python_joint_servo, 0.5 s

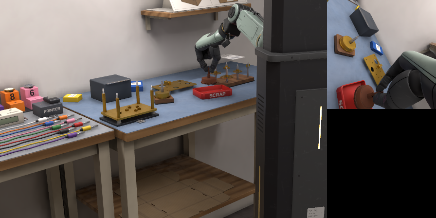R joints -5 -11 115 21 -60 -54, 525 104 111, 35 -12 -93, 64 76 14, 0, tips 20 45 148, 22 66 150, 8 54 76, -14 52 67. Torso joints 809. Base. Camera -1268 537 510, 95 -14 -29, -15 -99 -4
arm.servo_j([-0.082, -0.186, 2.008, 0.365, -1.045, -0.938])
arm.gripper.move(0.000)
arm.move_thumb(0.020, 0.045, 0.148)
arm.move_index(0.022, 0.066, 0.150)
arm.move_middle(0.008, 0.054, 0.076)
arm.move_ring(-0.014, 0.052, 0.067)
torso.move(0.809)
base.move(0.000, 0.000, 0.000)

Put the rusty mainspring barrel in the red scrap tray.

arm.servo_j([-0.025, -0.166, 1.976, 0.402, -1.053, -1.002])
arm.move_thumb(0.023, 0.060, 0.143)
arm.move_index(0.025, 0.052, 0.145)
arm.move_middle(0.008, 0.053, 0.076)
